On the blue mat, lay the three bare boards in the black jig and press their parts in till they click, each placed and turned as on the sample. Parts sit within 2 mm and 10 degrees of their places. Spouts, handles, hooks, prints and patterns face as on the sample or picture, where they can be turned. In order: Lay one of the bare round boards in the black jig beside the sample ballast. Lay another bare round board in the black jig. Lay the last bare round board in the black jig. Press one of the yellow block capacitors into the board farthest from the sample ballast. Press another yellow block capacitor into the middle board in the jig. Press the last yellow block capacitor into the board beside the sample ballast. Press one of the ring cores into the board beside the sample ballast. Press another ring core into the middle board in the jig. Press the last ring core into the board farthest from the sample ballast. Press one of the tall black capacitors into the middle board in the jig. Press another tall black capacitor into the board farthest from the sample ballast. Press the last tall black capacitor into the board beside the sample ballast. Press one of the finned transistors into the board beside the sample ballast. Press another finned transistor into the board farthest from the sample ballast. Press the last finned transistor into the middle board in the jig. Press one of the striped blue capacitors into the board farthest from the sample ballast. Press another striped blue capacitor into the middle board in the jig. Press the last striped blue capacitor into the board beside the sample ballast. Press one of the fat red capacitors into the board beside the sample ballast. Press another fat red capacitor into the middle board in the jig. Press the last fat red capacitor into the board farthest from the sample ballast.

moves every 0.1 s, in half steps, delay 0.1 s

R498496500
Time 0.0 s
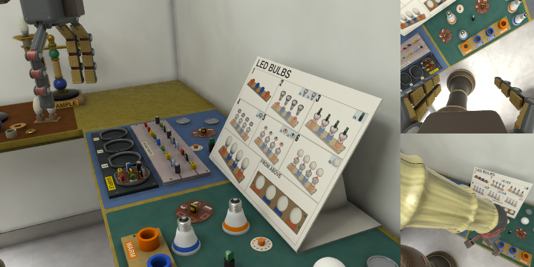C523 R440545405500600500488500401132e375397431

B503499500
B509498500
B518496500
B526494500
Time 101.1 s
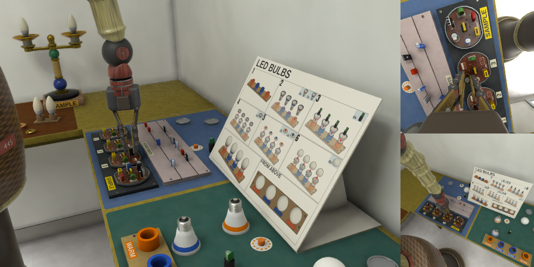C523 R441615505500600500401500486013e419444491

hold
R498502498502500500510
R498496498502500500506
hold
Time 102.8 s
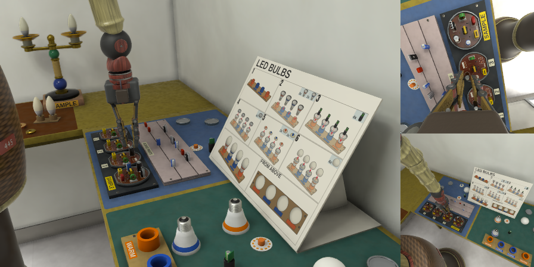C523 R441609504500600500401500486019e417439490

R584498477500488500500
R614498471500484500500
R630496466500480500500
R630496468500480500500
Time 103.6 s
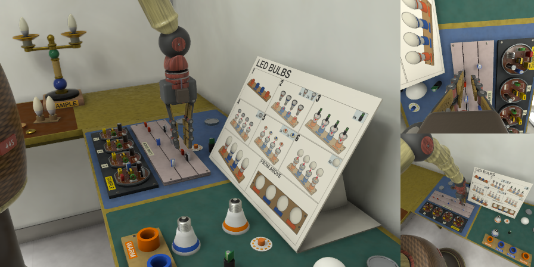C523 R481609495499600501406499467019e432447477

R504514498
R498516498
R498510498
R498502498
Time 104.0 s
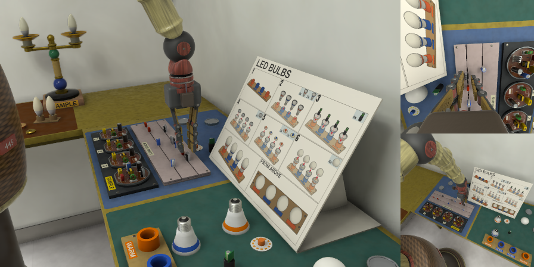C523 R483612495499600500406499466019e434451477

hold
hold
R498504498
R498512498
R498518498
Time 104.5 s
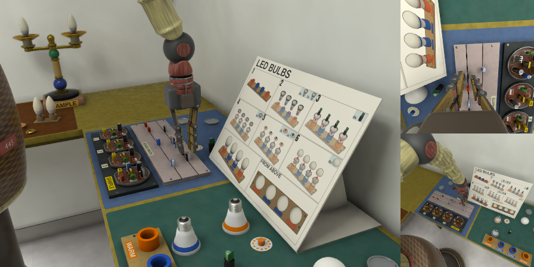C523 R483613494500600500406500466019e434452477

R498514498502500500481
R498508500
R498504498
R498500498500500498500
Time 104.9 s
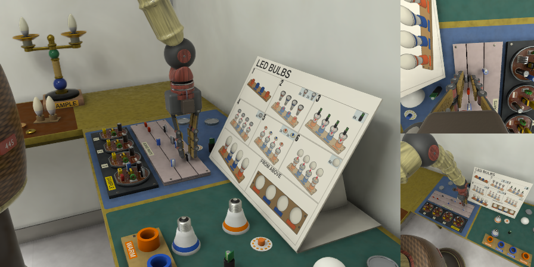C523 R483617495499600500406500466019e435455478

hold
hold
hold
hold
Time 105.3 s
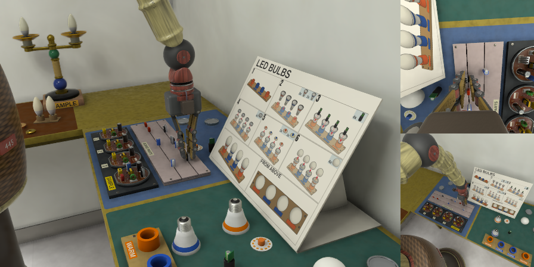C523 R483617495500600500406500466010e435455478

hold
R498488498
R496476498
R494464498
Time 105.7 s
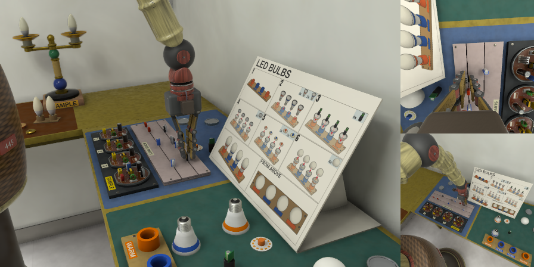C523 R483617494500600500406500466009e435455478

R484462499
R462474501
R432488503
R398498506
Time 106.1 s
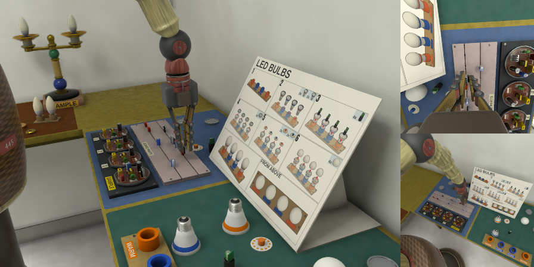C523 R480611495501600500406501466009e432448477

R380496507
R372496506
R382496505
R408498503
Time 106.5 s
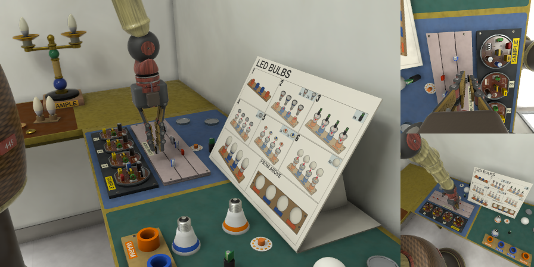C523 R458611496501600500406501466009e424442482

R440500501
R472498500
R490500499
R498502500
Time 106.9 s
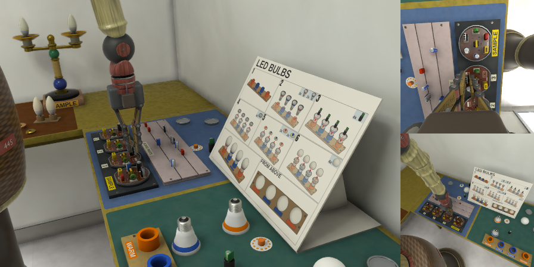C523 R444611497500600500406500466009e420440484

R498506498
R498504500
hold
hold
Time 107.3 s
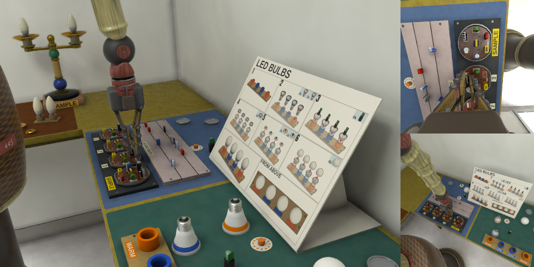C523 R444612497500600500406500466009e420441485

hold
R498502496500498500500
R498506498
R498508498500498500500
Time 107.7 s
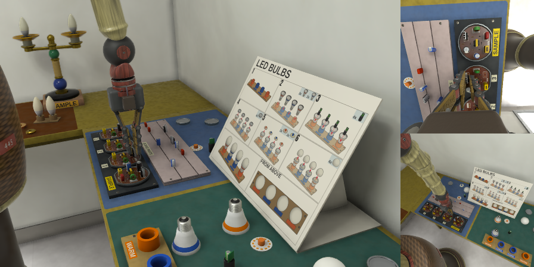C523 R444613497500600500406500465009e421442485

R498508498
R498508498
R498508498
R498506498
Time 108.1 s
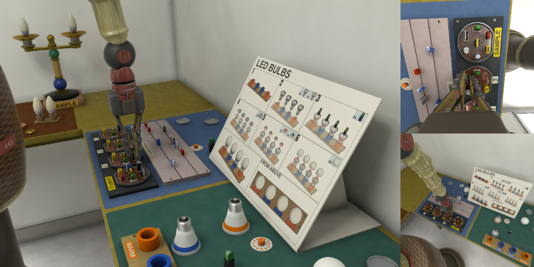C523 R444615497500600500406500465009e422444485

R498508498
hold
hold
R498502498500500500510
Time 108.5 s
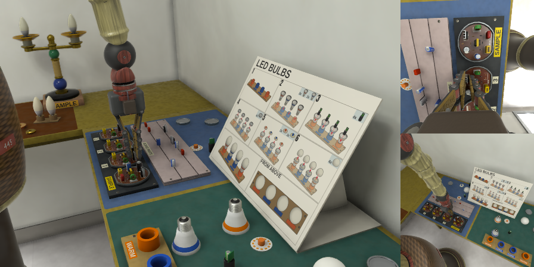C523 R444615497500600500406500465009e422444485

R498496498500500500505
hold
hold
hold
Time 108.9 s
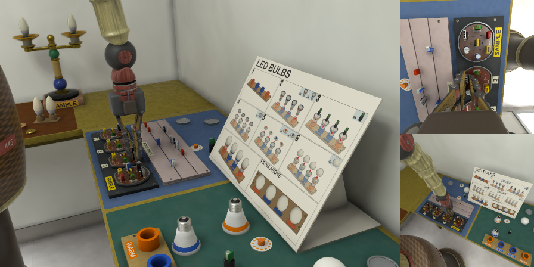C523 R444615497499600500406499465010e422444485

hold
hold
R498484498
R498474498
R500464500
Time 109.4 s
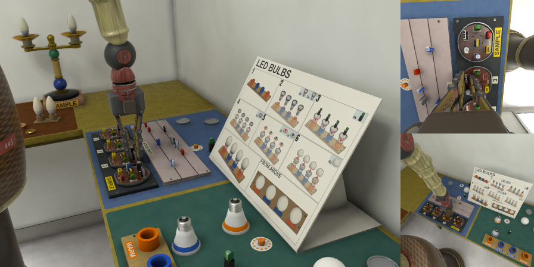C523 R444615497500600500406500465015e422444485

R500466504500500500505
R506476524
R514488549
R527496584
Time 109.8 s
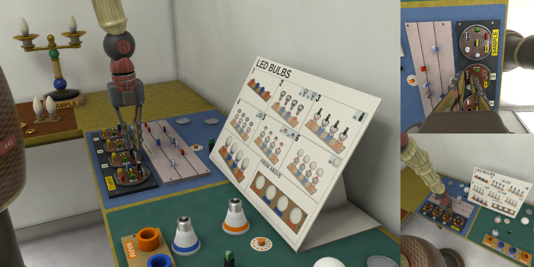C523 R445609499500600500406500465015e419439485

R537496611
R542496629
R540496631502502500500
R540496631
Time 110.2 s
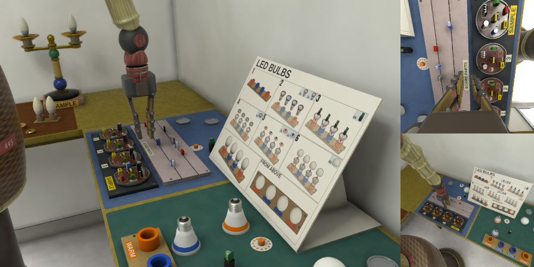C523 R452609519500600499406499465020e418443496

R540494627
R533494608
R527496584
R514502547
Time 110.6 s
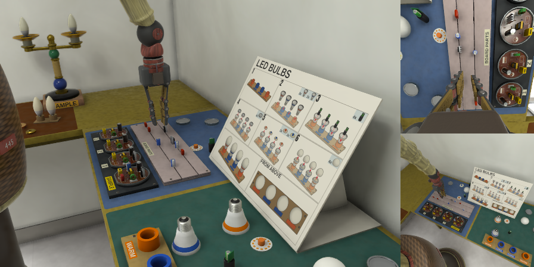C523 R460609545499600499406499465020e417450508

R506508522
R498514502
R500514498
R498510496
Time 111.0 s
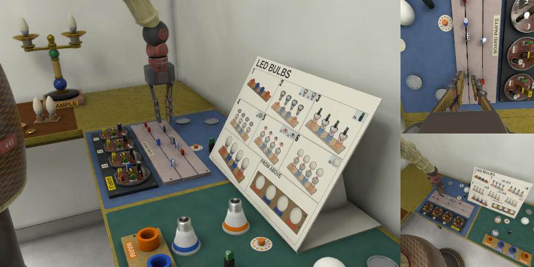C523 R462611552500600500406500465020e417455511

R498502498
hold
hold
hold
R498504498
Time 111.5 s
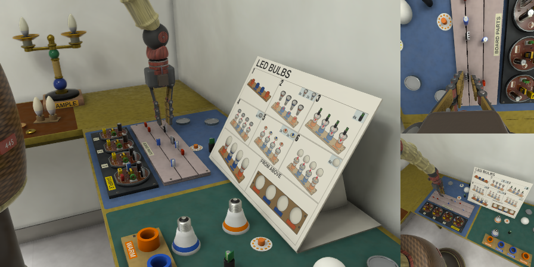C523 R462613552500600500406500465020e418456512

R498512498500498500500
R498516498
R498514498500498498480
R498510498
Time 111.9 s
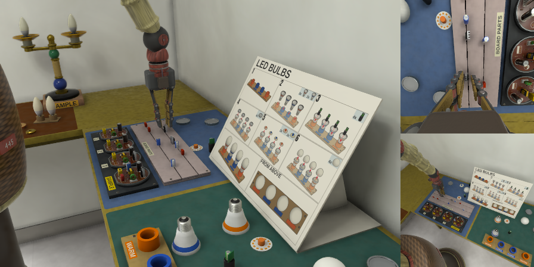C523 R462615552499600500406499465020e418458512

R498504498
hold
hold
hold
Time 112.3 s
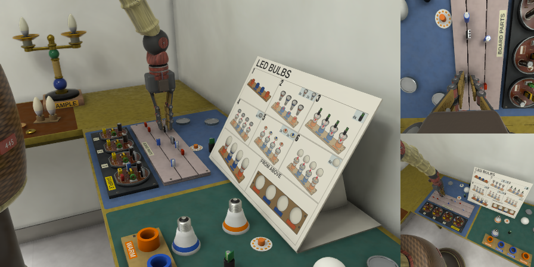C523 R462617552500600500407500464013e418460512

hold
hold
hold
R498484498
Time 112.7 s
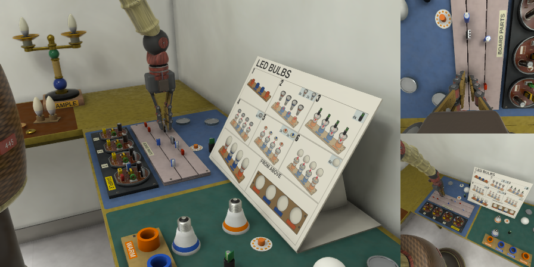C523 R462617552500600500407500464010e418460512

R496472498
R490460497
R473460494
R439472493
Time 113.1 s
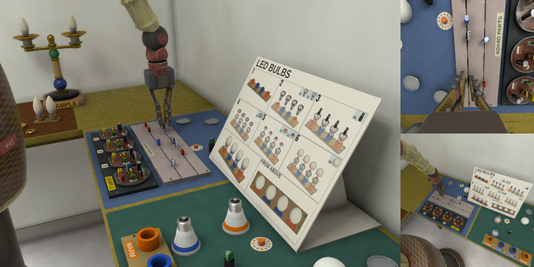C523 R462613552501600500407501464009e417456512

R403488490
R373498486
R362496485500502502500
R378496485
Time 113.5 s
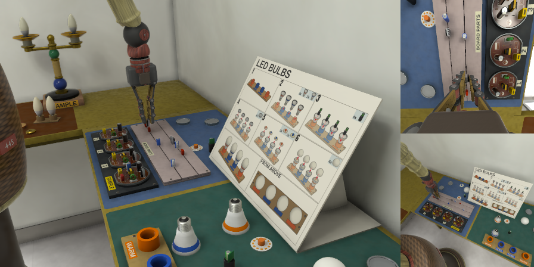C523 R445610550501600500407501464009e409448513

R409498487
R449500492
R480500498
R498504500
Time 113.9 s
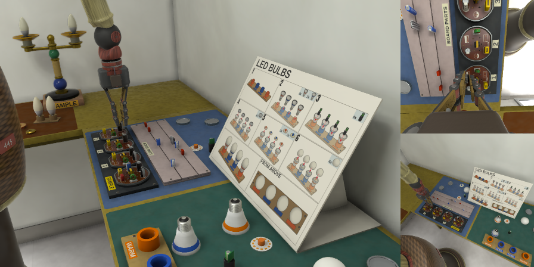C523 R425610547500600500406500465009e400444516

R500510498
R498508498
hold
hold
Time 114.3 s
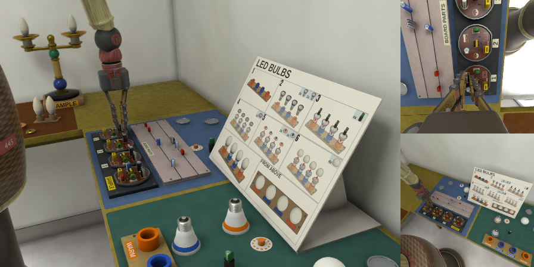C523 R425612548500600500406500465009e401445516

hold
R498498498
hold
hold
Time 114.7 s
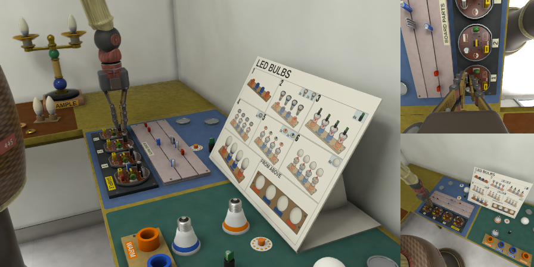C523 R425612548500600500406500465009e400445516

R500498498
hold
hold
hold
R498502498
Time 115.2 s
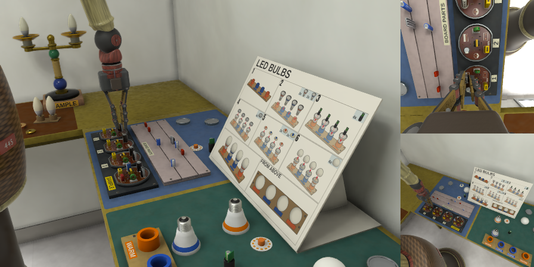C523 R425612548500600500406500465009e401446517

R498506498
R498508498
R498506498
R498508498
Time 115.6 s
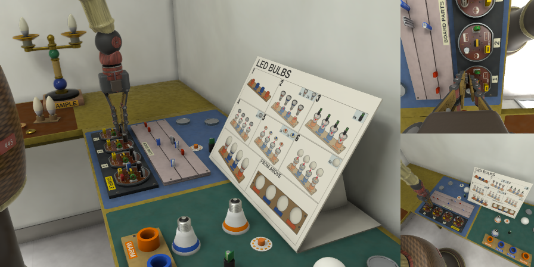C523 R425614548500600500406500465009e401447517

R498508498
R498508498
R498510496
hold
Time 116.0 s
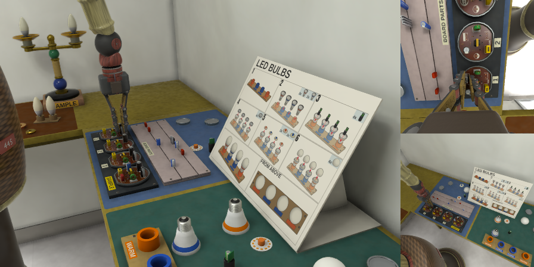C523 R425615548500600500406500465009e401448517

hold
R498504498500502500510
R498498498500502500505
hold
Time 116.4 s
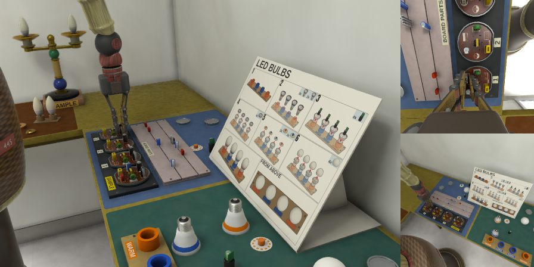C523 R425615548500600500406500466009e401448518

hold
hold
hold
hold
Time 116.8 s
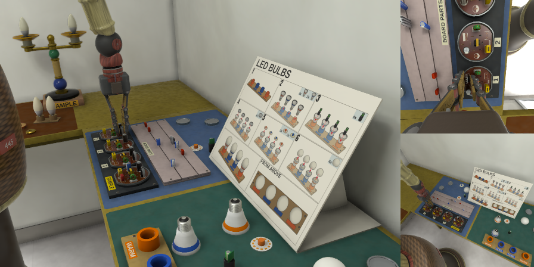C523 R425616548500600500406500466015e401448517

hold
hold
R498484498
R498472498
R500466498500498500500
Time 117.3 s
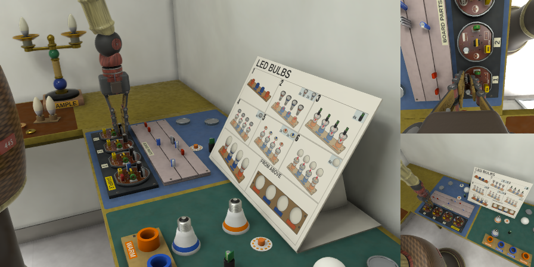C523 R425615548500600500406500466015e401448517

R502472496500492500505
R513482491500470500500
R525490486500446500500
R540496479500416500500
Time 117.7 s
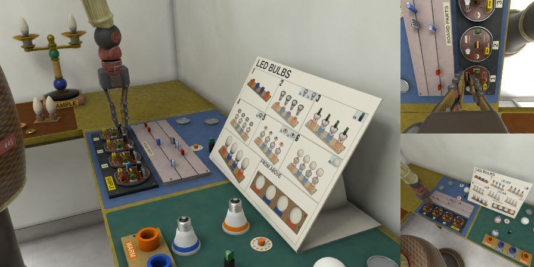C523 R426610547500600500409500458015e401443515

R552496474500394498500
R558496469500384498500
R556496470500382498500
R554498470500382500500
